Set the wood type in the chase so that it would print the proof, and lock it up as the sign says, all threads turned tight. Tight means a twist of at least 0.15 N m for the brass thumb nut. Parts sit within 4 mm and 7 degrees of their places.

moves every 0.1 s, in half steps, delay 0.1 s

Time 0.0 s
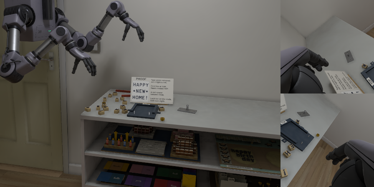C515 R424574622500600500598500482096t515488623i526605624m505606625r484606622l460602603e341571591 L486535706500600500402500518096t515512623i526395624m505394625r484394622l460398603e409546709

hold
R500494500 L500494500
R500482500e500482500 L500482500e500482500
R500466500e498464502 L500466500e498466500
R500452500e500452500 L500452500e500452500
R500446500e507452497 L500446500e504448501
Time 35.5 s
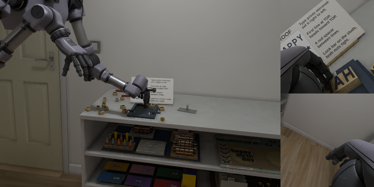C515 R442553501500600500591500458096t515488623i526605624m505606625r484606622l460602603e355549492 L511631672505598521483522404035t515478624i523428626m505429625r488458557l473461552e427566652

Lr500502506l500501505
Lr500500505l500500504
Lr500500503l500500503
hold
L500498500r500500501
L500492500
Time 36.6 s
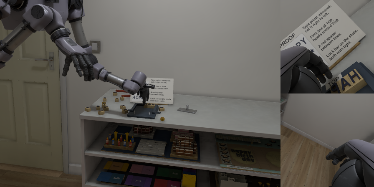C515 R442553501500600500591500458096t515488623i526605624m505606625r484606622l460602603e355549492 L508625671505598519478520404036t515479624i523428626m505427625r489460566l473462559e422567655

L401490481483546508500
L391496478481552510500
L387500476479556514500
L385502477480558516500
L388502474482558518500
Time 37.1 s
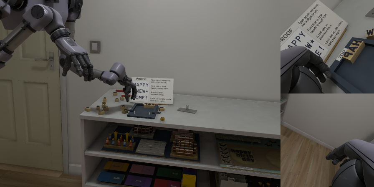C515 R442553501500600500591500458096t515488623i526605624m505606625r484606622l460602603e355549492 L483622666501600502440502420039t515480624i523426626m505426625r489460566l473462559e389566669

L388502474484556518500
L401510477486550518500
L413520481488544517500
L440524485493530513500
L463522490497518508500
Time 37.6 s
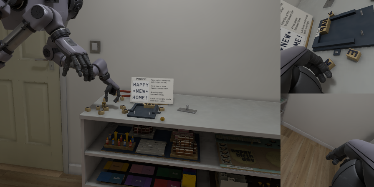C515 R442553501500600500591500458096t515488623i526605624m505606625r484606622l460602603e355549492 L455624660483598492411482457040t515480624i523426626m505426625r489460566l473462559e365554678

L483514494496510504500
L494506501
hold
hold
L500504500
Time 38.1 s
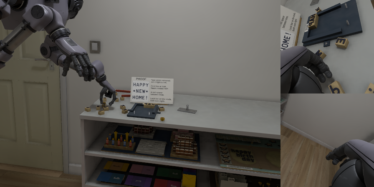C515 R442553501500600500591500458096t515488623i526605624m505606625r484606622l460602603e355549492 L450627658479597492409478466040t515480624i523426626m505426625r489460566l473462559e362553678

L500508500
L500516500502500502500
L498524500
L500526498
L500526500t500498500i500502500m500502500
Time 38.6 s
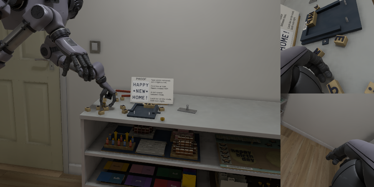C515 R442553501500600500591500458096t515488623i526605624m505606625r484606622l460602603e355549492 L450630658478597493409477466040t515480624i523426626m505426625r489460566l473462559e363554677

L500520500t500494500i499506500m500505500
L500512500m500505500
L500506500t500495500i499506500m500505500
Lt500501500m500505500
Lt501498500i500502500m500501500
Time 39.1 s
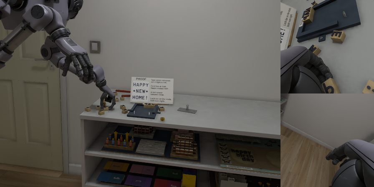C515 R442553501500600500591500458096t515488623i526605624m505606625r484606622l460602603e355549492 L450634658478597493409477466030t515476625i522432626m505432625r489460566l473462559e364555676

Lt501492498i500503499m500501499r500500498l500500499
L500500500t501488498i500503499m500502499r500500497l500500497
L506494501500508500500t501490498r500500497
L516486502500518500500t501491498i500505499m500504499r500500497l500500498
L535474508500536500500i500506498r500500497l500500498
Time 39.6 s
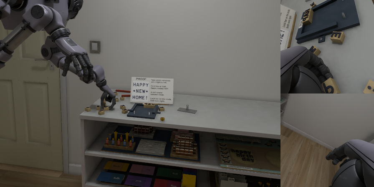C515 R442553501500600500591500458096t515488623i526605624m505606625r484606622l460602603e355549492 L451634658478597493408477469028t515475624i522432626m505432625r489460563l473462557e364555676

L549464511500554500500r500500497l500500498
L564456515500570500500r500500497l500500498
L570456514498578500500
L572468516498580500500t500491498i500505499r500499497l500499498
L572480516500582500500
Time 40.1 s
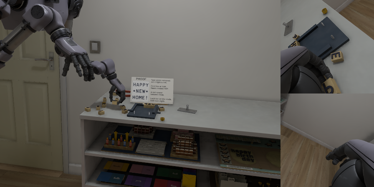C515 R442553501500600500591500458096t515488623i526605624m505606625r484606622l460602603e355549492 L465624662478597506406477524028t515475624i522432625m505432625r489460558l473462554e379551695

L572490516500582500500
L572496516500582500500r500499499l500499498
L570500516500580500500
L570500516498584500500
L570498518498584502500
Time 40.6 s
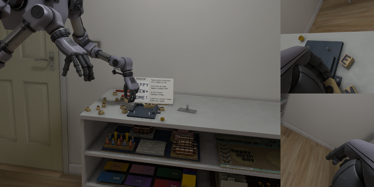C515 R442553501500600500591500458096t515488623i526605624m505606625r484606622l460602603e355549492 L484623667488597520447477581028t514475624i522432625m505432625r488458556l472460551e406545708

L568500519500580500500
L564510515500574500500
L552520512500564500500
L537526508500546500500
L523524506500530500500
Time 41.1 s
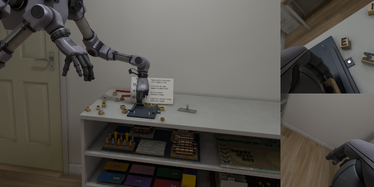C515 R442553501500600500591500458096t515488623i526605624m505606625r484606622l460602603e355550492 L501625671502597523507477597028t514475624i522432625m505432625r488458556l472460551e427550698

L510516503
L502506502502504500500
hold
hold
L500504500497500494500
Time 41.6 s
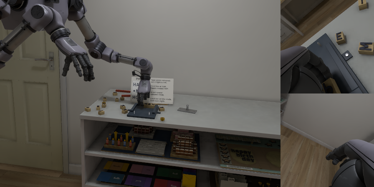C515 R442553501500600500591500458096t515488623i526605624m505606625r484606622l460602603e355549492 L503628672504597523516477596028t514475624i522432625m505432625r488458556l472460551e432552692

L500508502497500488500
L498512504
L500516502
L504514502t502492498m500505498r500499500l500499500
L504510504498500500500
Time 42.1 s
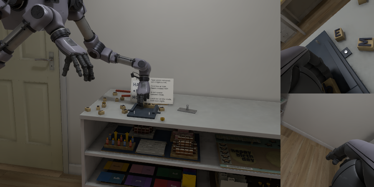C515 R442553501500600500591500458096t515488623i526605624m505606625r484606622l460602603e355549492 L503631672509597521515478596028t514475624i522432625m505432625r488458556l472460551e430552693

L505504506
L506500503t501493499i500504499m500503499
L504500502t500498500i500501500m500501500
Lt499500500i500499500m500499500
Lt500501500
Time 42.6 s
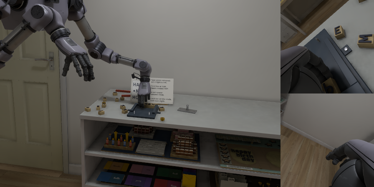C515 R442553501500600500591500458096t515488623i526605624m505606625r484606622l460602603e355549492 L504631673509597520515478597029t515476624i522432625m505432625r488457556l472460551e432552692

Li500499500m500499500
Lt500501500i500499500m500499500
Lt500502500i500498500m500498500
hold
Lt500501500m500498500r500501502l500501502
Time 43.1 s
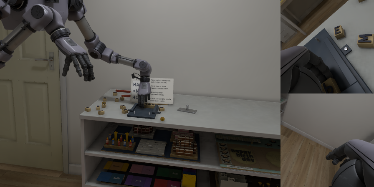C515 R442553501500600500591500458096t515488623i526605624m505606625r484606622l460602603e355549492 L505631673509597521515478596034t515478624i523429625m505429625r488457556l472460551e432552692

Li500499500r500502504l500502503
hold
hold
L500494500
L498484502
L489468509498498500500r500500502l500500502
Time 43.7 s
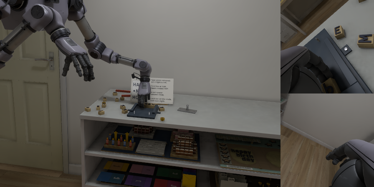C515 R442553501500600500591500458096t515488623i526605624m505606625r484606622l460602603e355549492 L504631673509597521515478597035t515478624i523428625m505428625r488459560l473461554e432552692

L478456521494496501500t500502500i500498500m500499500r500501504l500501504
L454462541486492504500m500498500r500501504l500501504
L434474560478488504500i500498500r500500503l500501503
L414490576473486507500r500500502l500500502
L405498583471484507500
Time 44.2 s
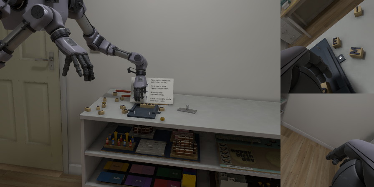C515 R442553501500600500591500458096t515488623i526605624m505606625r484606622l460602603e355549492 L495623681506599513510487599038t515480624i523426625m505426625r489460564l473463558e425539711

L399500588468482506500r500500501
L401500589468482504500
L415508582472484503500
L423518571474486503500
L443522549482490502500
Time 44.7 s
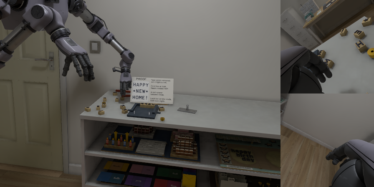C515 R442553501500600500591500458096t515488623i526605624m505606625r484606622l460602603e355549492 L471623701502599487495513599039t515480624i523426625m505426625r489460566l473462559e423515726

L463522530488494501500
L485514514
L494506505
hold
hold
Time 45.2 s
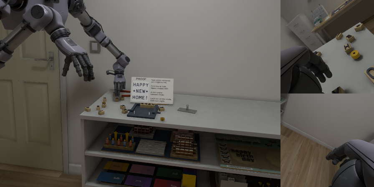C515 R442553501500600500591500458096t515488623i526605624m505606625r484606622l460602603e355549492 L462627708502597477490523597039t515480624i523426625m505426625r489460566l473462559e419521724

L500504500
L500508500
L500516500
L502522500
L500526500
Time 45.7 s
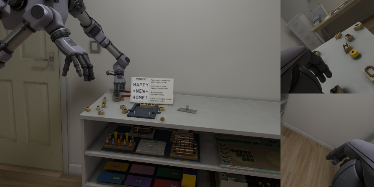C515 R442553501500600500591500458096t515488623i526605624m505606625r484606622l460602603e355549492 L462629708502597478490523597039t515480624i523426625m505426625r489460566l473462559e418524723

L500526500502500500500t500499500i500502500m500502500
L500520500t500496500i500505500m500505500
L500512498m500505500
Lt500496500i500505500m500505500
Lt500496500i500505500m500505500
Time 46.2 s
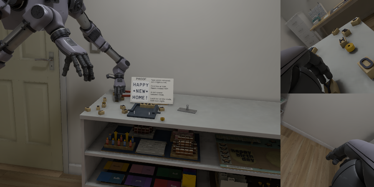C515 R442553501500600500591500458096t515488623i526605624m505606625r484606622l460602603e355549492 L462634708502598478490522597032t515477624i523430625m505430625r489460566l473462559e418530719

Lt500501500i500505500m500505500
Lt500497499i500501499m500501499
L502500500t501492498i500502499m500502498r500500498l500500498
L511490495t501490498r500500497
L525474487502500500500i500503499m500503499r500500497l500500497
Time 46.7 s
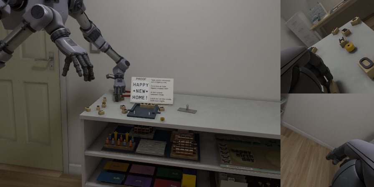C515 R442553501500600500591500458096t515488623i526605624m505606625r484606622l460602603e355549492 L462634708502598478490522597028t515476624i522433625m505433625r489460565l473462559e418530719

L547448475506500499500i500504499r500500497
L566428460508500501500m500504499r500500497l500500498
L585418448510500501500r500500497l500500498
L596422443510500501500
L604438438510502501500r500499497l500499498
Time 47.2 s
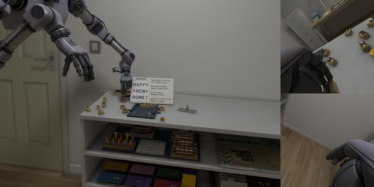C515 R442553501500600500591500458096t515488623i526605624m505606625r484606622l460602603e355549492 L476620701502599484490516598027t515475624i522433625m505433625r489460560l473462555e424516725

L604460438512502501500
L602482438512500501500r500499498l500499498
L600498443512498501500
L593510447510498501500r500499499l500499498
L580518455510500499500
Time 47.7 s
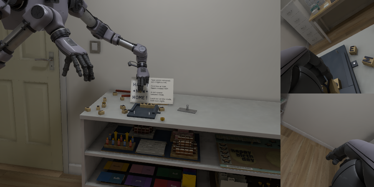C515 R442553501500600500591500458096t515488623i526605624m505606625r484606622l460602603e355550492 L503611685500600495491505599027t515475624i522433625m505433625r488458557l473461552e432527717

L555522468508500499500
L532526478
L511528491502492500500
L500532496500482500500
L490534499498466500500
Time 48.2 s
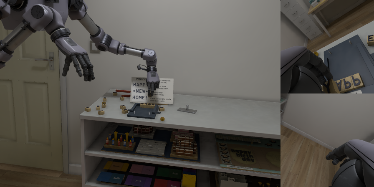C515 R442553501500600500591500458096t515488623i526605624m505606625r484606622l460602603e355550492 L516616678500600500489500599027t515475624i522433625m505433625r488458556l472460551e441541700

L488532499498450498500
L484520500496436496500
L482508498495426494500
L480502498495422494500
L481500494495424494500
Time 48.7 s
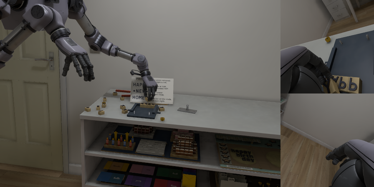C515 R442553501500600500591500458096t515488623i526605624m505606625r484606622l460602603e355549492 L513623677502600498444502583027t515475624i522433625m505433625r488458556l472460551e427541707

L483498494495426494500
L483498492495428492500
L483498492497428492500
L483500492499428492500
L483502494501426492500
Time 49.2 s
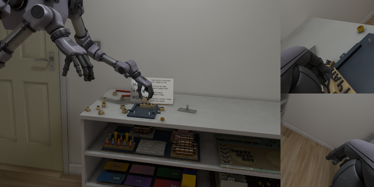C515 R442553501500600500591500458096t515488623i526605624m505606625r484606622l460602603e355549492 L509622676508600497405508530027t515475624i522433625m505433625r488458556l472460551e408548705

L483502496501424492500
L483502494501422492500
L483500494503420494500
L483500494504420496500
L485500494506420495500
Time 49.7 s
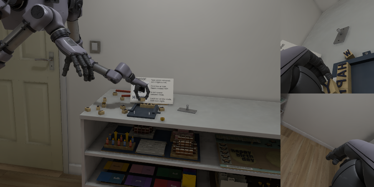C515 R442553501500600500591500458096t515488623i526605624m505606625r484606622l460602603e355550492 L504622675513599505408514463027t515475624i522433625m505433625r488458556l472460551e399560687

L485502494506420495500
L483502494506420495500
L485506496508426497500
L487514493506432499500
L489522495506446501500
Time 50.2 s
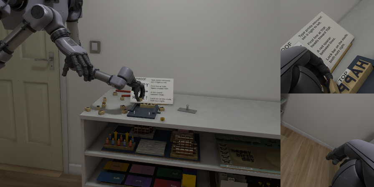C515 R442553501500600500591500458096t515488623i526605624m505606625r484606622l460602603e355550492 L500623674510598517454520413027t515475624i522433625m505433625r488458556l472460551e406568665

L492524499504464502500
L496518498502480502500
L498508500
L500502500500498500500
hold
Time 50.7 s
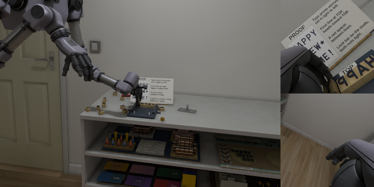C515 R442553501500600500591500458096t515488623i526605624m505606625r484606622l460602603e355549492 L498627673504597522481522404027t515475624i522433625m505433625r488458556l472460551e414568657

Lt499492499m500503500r500499499l500499500
L502502500500500502500
L506504501496500504500
L506506501
L504508502
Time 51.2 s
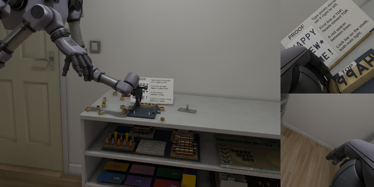C515 R442553501500600500591500458096t515488623i526605624m505606625r484606622l460602603e355549492 L499628673503598521481521404027t514475624i522433625m505432626r488457555l472459551e415568657

L500512500
L500512502t502493498m500504498
L500512504
L501510506
L500508504t500496500i500502500m500502500
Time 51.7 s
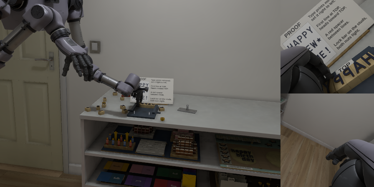C515 R442553501500600500591500458096t515488623i526605624m505606625r484606622l460602603e355549492 L499631674503598520481521404027t515475624i522433625m505433625r488457555l472459551e416568657

Lt499500500i500500501m500500501
Lt499500500i500499500m500499501
Li500498500m500498501
Lt500500499m500497501
Lt500501500i500498500m500497500
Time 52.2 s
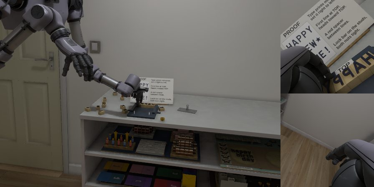C515 R442553501500600500591500458096t515488623i526605624m505606625r484606622l460602603e355549492 L499631674503598521481521404030t514477624i522432625m505433625r488457555l472459551e416568657

Lt500502500i500498500m500495500
Lm500495500
Lm500496501
Lm500499501
Li500498500m500501500
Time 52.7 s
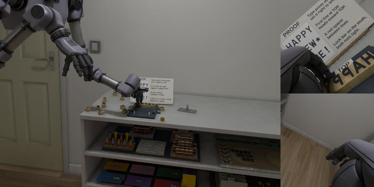C515 R442553501500600500591500458096t515488623i526605624m505606625r484606622l460602603e355549492 L499631674503598520481521404036t514479624i523429625m505428626r488457555l472459551e416568657

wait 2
L500494500i500501500m500501500
L498484500498500500500i500501500
L487468508m500499500r500501503l500501502
L472458517t501498500i500501500m500502500r501503511l501503509
L447462534498500500500i500499500m500501500
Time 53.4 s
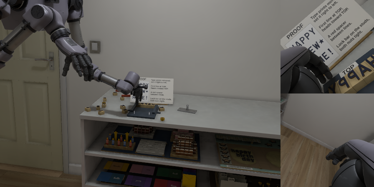C515 R442553501500600500591500458096t515488623i526605624m505606625r484606622l460602603e355549492 L498627675503598520481520404035t514479624i523429625m505428625r488458557l472460552e414568659

L425474551496500500500t501495499i500501500m500503499r500501506l500501505
L409488568494500503500t501499500m500501500
L410498576494500503500i500499500
L413500586494500501500t500497500i500501500m500502500
L421500589494500501500t500500501i500501500m500501500
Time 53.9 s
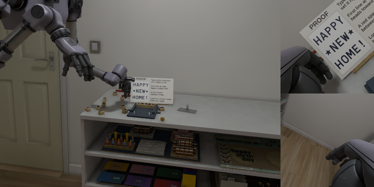C515 R442553501500600500591500458096t515488623i526605624m505606625r484606622l460602603e355549492 L477622691502599515481515403031t515476624i523429625m505431625r489460566l473462559e396564678

L436498590494500501500t500499500i500501500
L446498593494500501500t500495499i500502500m500503499r500500499l500500499
L455500600494500503500t500499500i500499500m500501500r500500501l500500501
L465500602494500503500i500501500m500499500r500500501l500500501
L477498603494500501500
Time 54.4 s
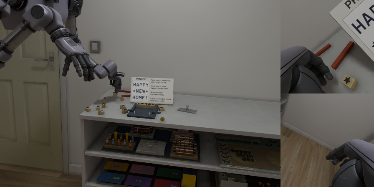C515 R442553501500600500591500458096t515488623i526605624m505606625r484606622l460602603e355549492 L461622716501600510480510402026t515473624i522431625m505433625r489460566l473462559e386543709

L486498606494500501500
L498498611494502501500
L509500616494502503500
L519504621494500503500
L527510618494500501500
